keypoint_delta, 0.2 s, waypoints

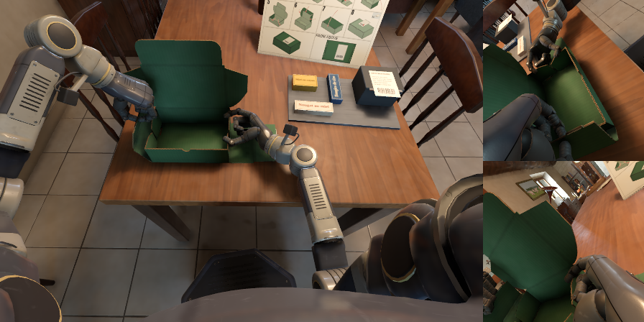R -45 509 405, -100 10 1, 1 -1 100, 46, tips 17 4 117, 15 87 120, 6 44 74, -10 40 66, -21 39 60. L -267 465 389, -20 98 0, -97 -20 -12, 0, tips 17 -33 107, 20 -47 107, 6 -45 63, -10 -42 56, -22 -42 51. Base. Head -9 60. Camera 1339, 0 87 50, 100 0 0

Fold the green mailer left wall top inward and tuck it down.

R498514498500501492499502505t481496498i494503499m500500500r500500500l500500500 L539503502479492499478496499t501494494i503512490m500501501r500498499l501501501 B500500499 E501497
